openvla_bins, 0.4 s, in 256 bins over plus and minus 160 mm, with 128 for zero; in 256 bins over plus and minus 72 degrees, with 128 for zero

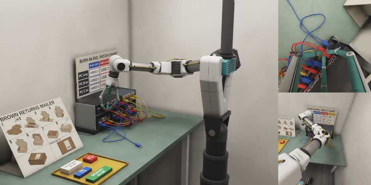R -195 97 2183, -21 94 26, -90 -29 33, 13, tips 0 -14 198, 15 6 197, -9 1 199. Base. Camera 781, 0 -97 -25

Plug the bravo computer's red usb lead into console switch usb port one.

128 128 128 128 128 128 43 128 134 129 132 131 132 120 139 132 128 128 128
